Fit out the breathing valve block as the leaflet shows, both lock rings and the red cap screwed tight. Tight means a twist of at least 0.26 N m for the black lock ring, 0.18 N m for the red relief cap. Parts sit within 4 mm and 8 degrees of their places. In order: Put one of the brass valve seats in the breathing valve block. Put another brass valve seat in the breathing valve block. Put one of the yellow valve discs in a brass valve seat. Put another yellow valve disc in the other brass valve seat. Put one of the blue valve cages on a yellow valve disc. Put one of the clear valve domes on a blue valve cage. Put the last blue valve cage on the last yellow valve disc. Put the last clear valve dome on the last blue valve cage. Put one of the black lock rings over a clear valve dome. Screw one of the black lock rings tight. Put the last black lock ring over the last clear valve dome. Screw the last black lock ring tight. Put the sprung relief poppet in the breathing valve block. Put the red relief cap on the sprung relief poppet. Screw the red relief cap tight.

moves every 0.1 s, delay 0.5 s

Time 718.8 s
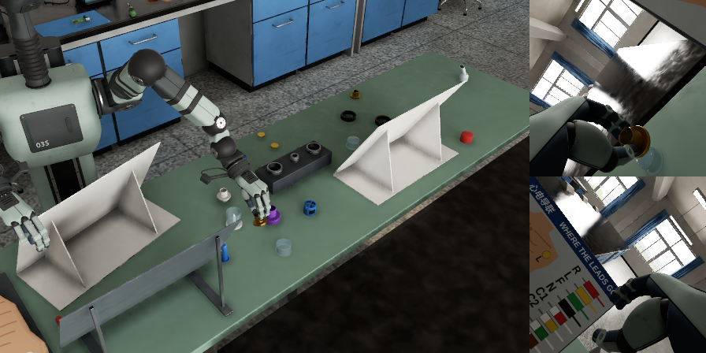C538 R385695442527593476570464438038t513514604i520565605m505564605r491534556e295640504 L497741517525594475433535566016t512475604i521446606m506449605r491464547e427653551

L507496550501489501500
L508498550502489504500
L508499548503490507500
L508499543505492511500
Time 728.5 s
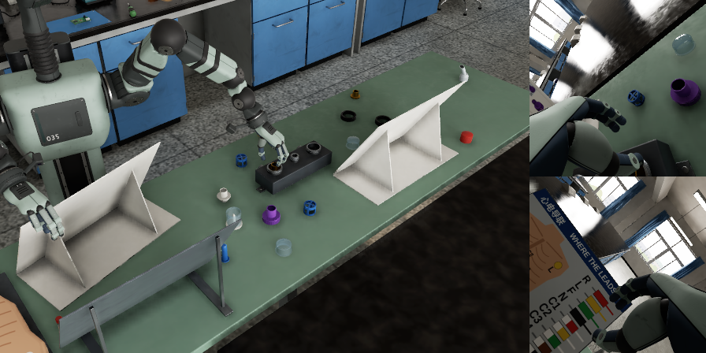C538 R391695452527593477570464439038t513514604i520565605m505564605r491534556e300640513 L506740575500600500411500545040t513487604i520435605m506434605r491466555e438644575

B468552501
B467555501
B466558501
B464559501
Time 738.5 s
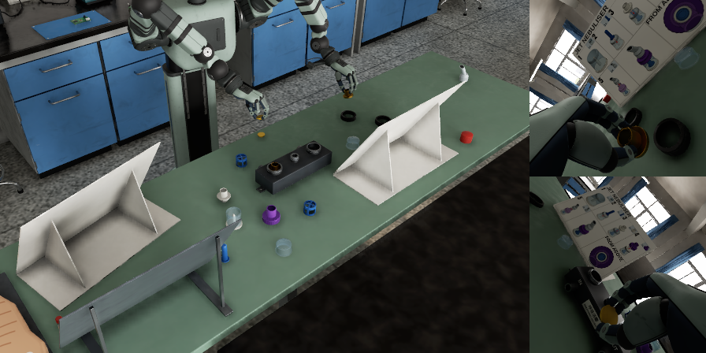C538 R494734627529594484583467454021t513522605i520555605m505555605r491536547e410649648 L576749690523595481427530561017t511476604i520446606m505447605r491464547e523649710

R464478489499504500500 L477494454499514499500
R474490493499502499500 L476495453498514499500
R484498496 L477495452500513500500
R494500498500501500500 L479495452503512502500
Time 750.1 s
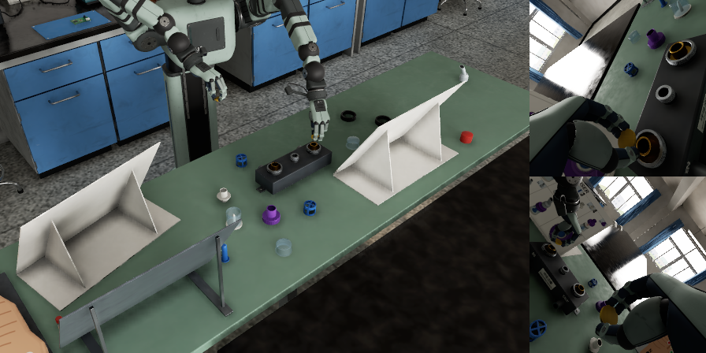C538 R464711615524595480573469439021t513521605i520555605m505555605r491536547e376638660 L541746611500600500478500598021t512479605i520445606m506445605r491465547e516661694

L499513503
L499510503
L499507502
L500505502
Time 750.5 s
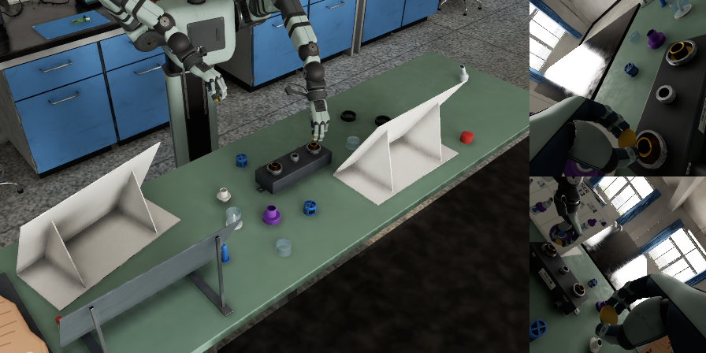C538 R464711615524595480573469439021t513521605i520555605m505555605r491536547e376638660 L541746611500600499478501598021t512479605i520445606m506445605r491465547e516661694

L500504501
L500504501
L500502501
Rt499508498i500496499
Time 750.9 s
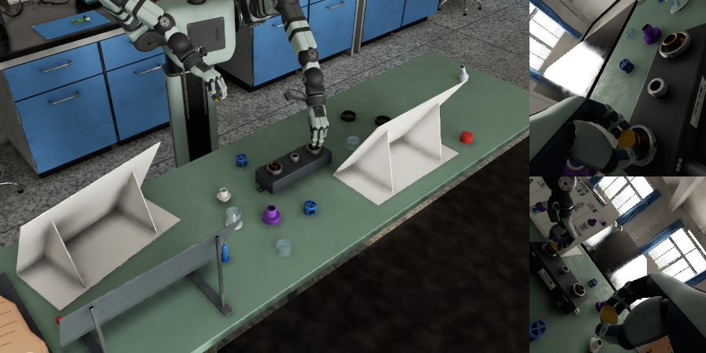C538 R464711615524595480573469439021t513521605i520555605m505555605r491536547e376638660 L541752612500600500478500598020t512479605i521446605m505446605r491464547e517663693

hold
hold
Lt500494499i499503499m500502499
Lt500499500i500500501m500500501
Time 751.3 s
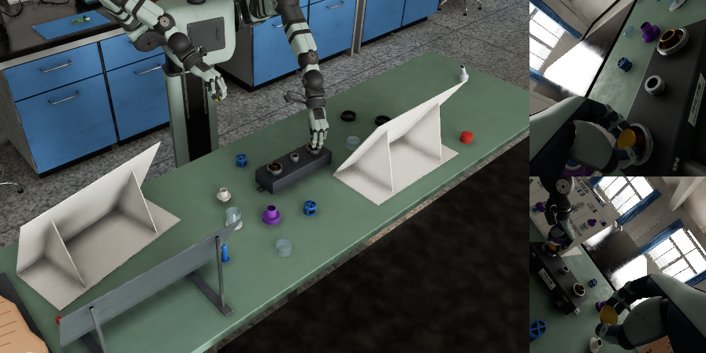C538 R464711615524595480573469439021t513521605i520555605m505555605r491536547e376638660 L541753612500600499478501598020t512479604i521446605m505446605r491464547e517665692

Lt500501500i500499500m500499500
hold
Rt502508498 Lt500501499i500499499m500499499
Lt500501500i500498500m500498500
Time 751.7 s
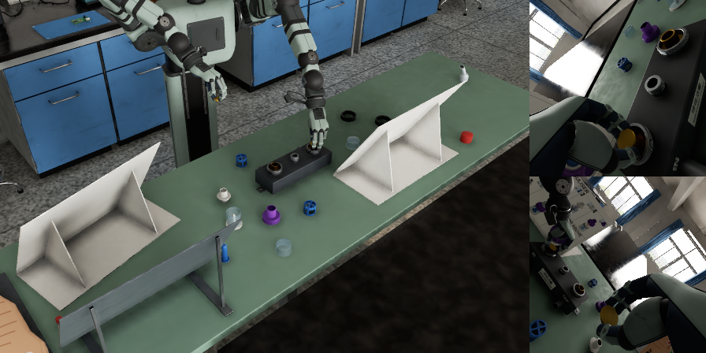C538 R464711615524595480573469439021t512521605i520555605m505555605r491536547e376638660 L541753612500600499478501598020t512479604i521446605m505446605r491464547e517665692

Lt500505500i500495500m500495500
Lt500507500i500491500m500491500r500501504
Li499491500m500491500r500502505
Lt500503500r500502506
Lr500501504
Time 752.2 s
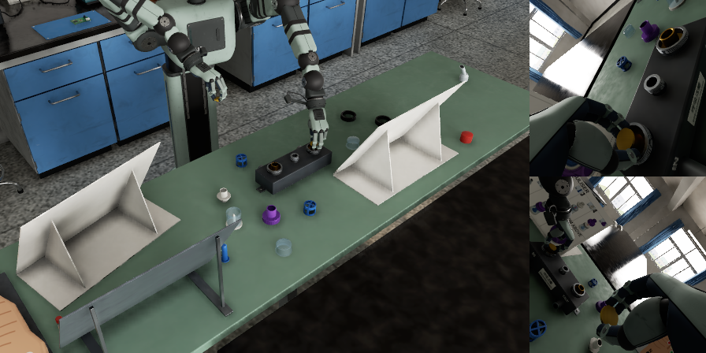C538 R464711615524595480573469439021t512521604i520555605m505555605r491536547e376638660 L541754612500600500478500598024t512481604i521445605m505445605r491464547e517665692

Lr500500503
Lr500500502
hold
hold
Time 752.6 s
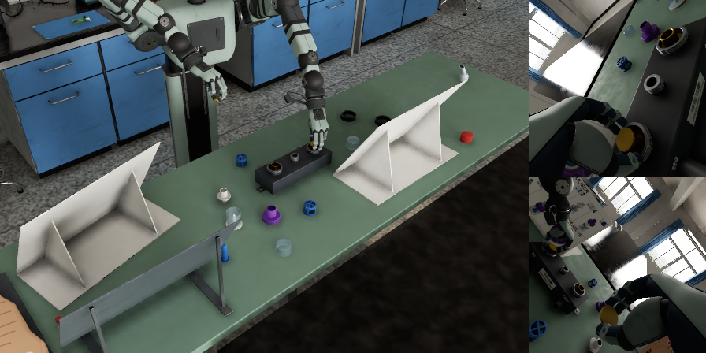C538 R464711615524595480573469439021t513521604i520555605m505555605r491536547e376638660 L541754612500600499478501598038t512487604i521436605m505436605r491465550e517665692

R500488501 L500494501
R500475501e494497508 L499487501
R500465502e488502504 L497481502
R500462502e486506498 L492479502498502499500t500501500i500498500m500498500
R500475501e492506495 L478480501492504498500t500505500i500495500m500495500
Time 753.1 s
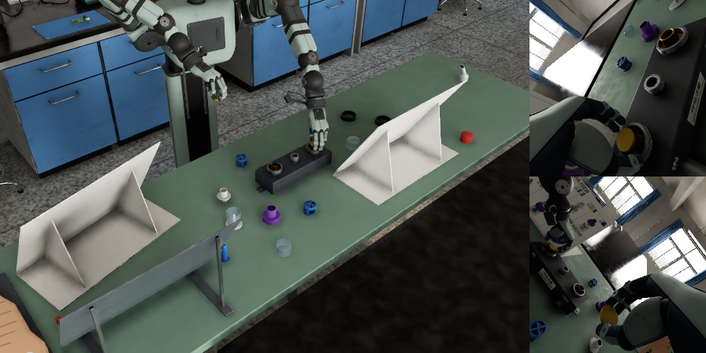C538 R464711615524595480573469439021t513521604i520555605m505555605r491536547e376638660 L541754612500600499478501598042t512488604i520434605m505434605r491466555e517665692

Re498505494 L465484502487506497500
L462490502484507497500
L461495502483507498500
R501499501 L457498503485508499500
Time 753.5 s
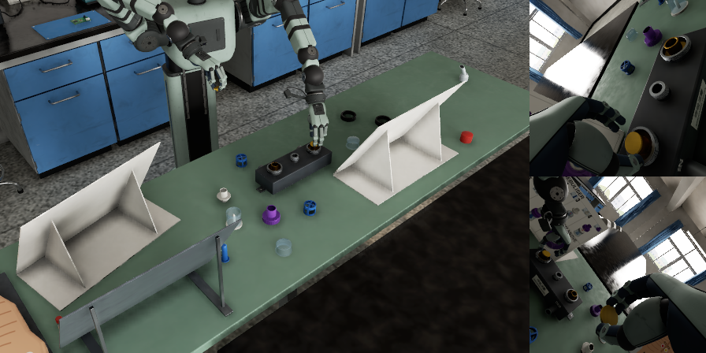C538 R464699615524595480573468439021t513521604i520555605m505555605r491536547e373638663 L540748612500600499478501598042t512488604i520434605m505434605r491466555e516662693

L454499502488510499500
L451500500497511500500
L450501499507511500500
L455502498513510499500
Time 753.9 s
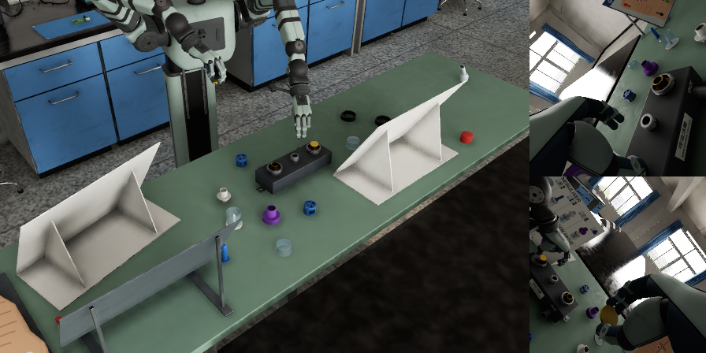C538 R464696615524595480573469439021t513521604i520555605m505555605r491536547e370640662 L526742611503598478488522597051t512492604i520429605m505429605r491466555e511654697

L460503498516508499500e483503493
L462507498517507499500e489508491
L464512499516506498500e493514488
L474518499511505498500e498518487
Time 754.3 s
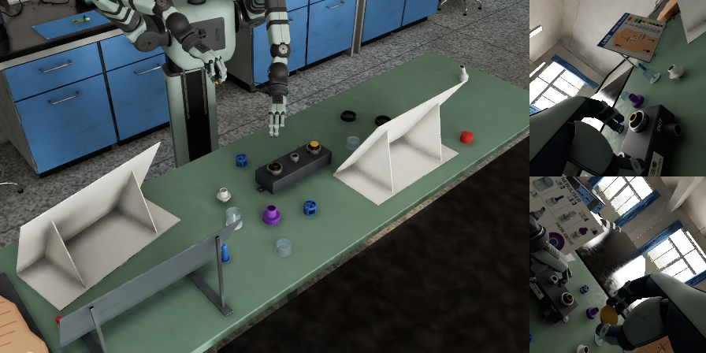C538 R464696615524595480573469439021t513521604i520555605m505555605r491536547e370640662 L505742611500595468503532595051t512493604i520429605m505429605r491466555e505652696

L486522500505503499500e505520488
L495514501e506514492
L500503501500501500500
hold
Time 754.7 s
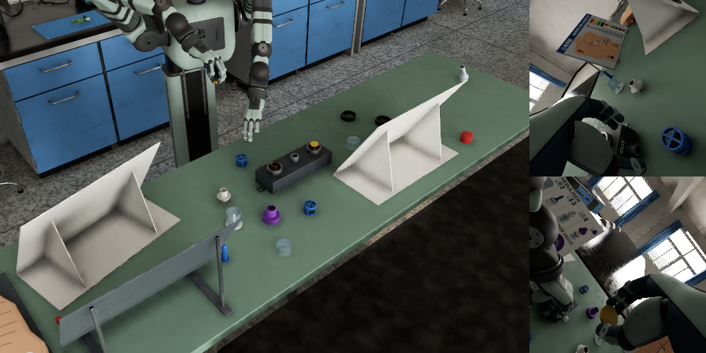C538 R464696615524595480573469439021t513521604i520555605m505555605r491536547e370639661 L487745610499600492515508599051t512493604i520429605m505429605r491466555e497652693

L500499502
hold
hold
hold
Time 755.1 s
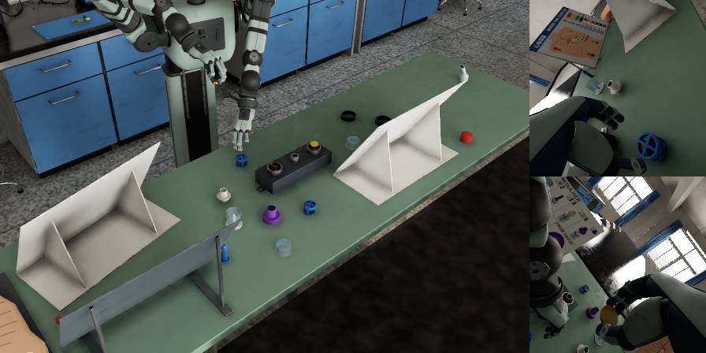C538 R464696615524595480573469439021t513521604i520555605m505555605r491536547e370640662 L481752610500600500520500598051t512493604i520429605m505429605r491466555e498659689

R502499502
hold
hold
Rt502508498i499495498
hold
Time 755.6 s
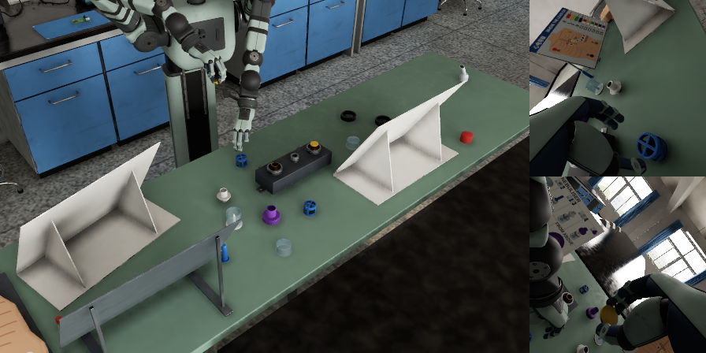C538 R464696615524595480573469439021t513521604i520555605m505555605r491536547e370640662 L481752610501600500520500598051t512493604i520429605m505429605r491466555e498659689

L501504501
R500499502 L501511500
L501517500
L501520500
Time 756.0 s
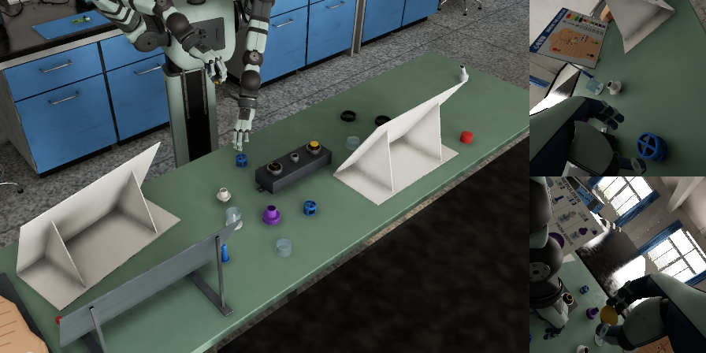C538 R465696615524595480573469439021t513521604i520555605m505555605r491536547e370639662 L481752610501600500520500598051t512493604i520429605m505429605r491466555e498659689

L501519500500499501500t501495500i500504500m500503500
L501517501t501492500i500507500m500507500
L501515501500500500500t500489500i500510500m500510500e507514495
L501510501t500489500i500511500m500511500e509512496
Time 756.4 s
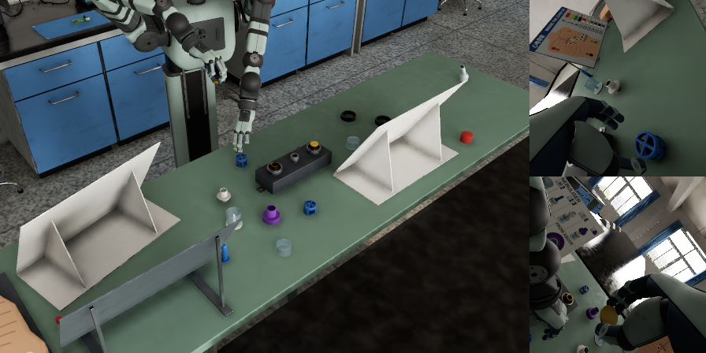C538 R465695615524595480573469439021t514521604i520555604m505555605r491536547e370639662 L481755610500600500520500598051t512493604i520429605m505429605r491466555e498661688

L501505501t500499500i500501500m500501500e506508498
Lt501494499i500502499m500500499r500500499
Lt501488497i499504498m500503498r500500497
Lt501487497i499506499m500505498
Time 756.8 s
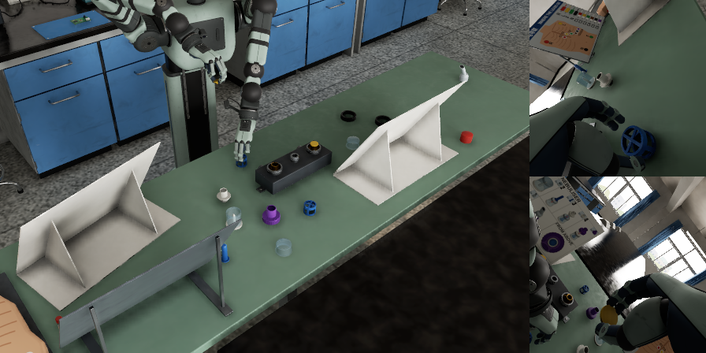C538 R464696615524595480573469439021t514521604i520555604m505555605r491536547e370639662 L481763610500600500519500598044t513489604i520433605m505432605r491466555e499667685

Lt501487497i499509499m500506499r500500498
Lr500500498
Lt501492499i499507499m500504500r500500498
Rt500509498i499496499 Lm500504499r500500498
